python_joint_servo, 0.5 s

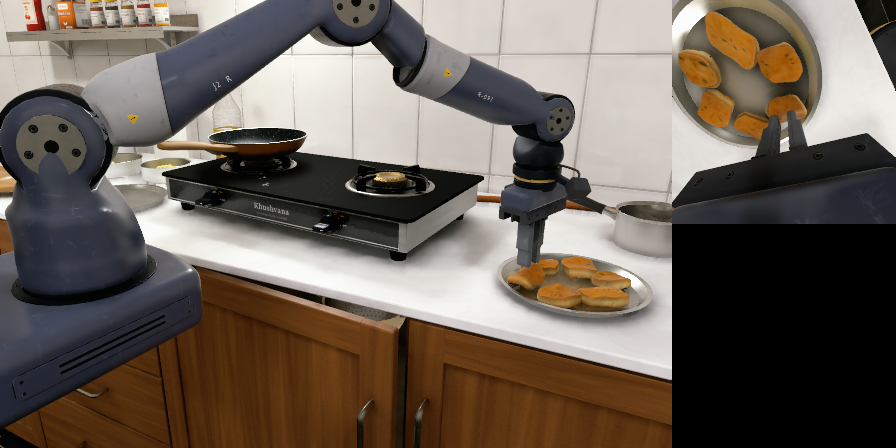R joints 38 72 40 1 67 -112, 573 -395 914, 4 -1 -100, -96 29 -4, 13. Torso joints 590. Base. Camera -238 -602 1242, 76 56 -33, 58 -81 -1
arm.servo_j([0.663, 1.250, 0.694, 0.020, 1.161, -1.951])
arm.gripper.move(0.013)
torso.move(0.590)
base.move(0.000, 0.000, 0.000)

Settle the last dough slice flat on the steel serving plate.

arm.servo_j([0.663, 1.294, 0.669, 0.022, 1.144, -1.963])
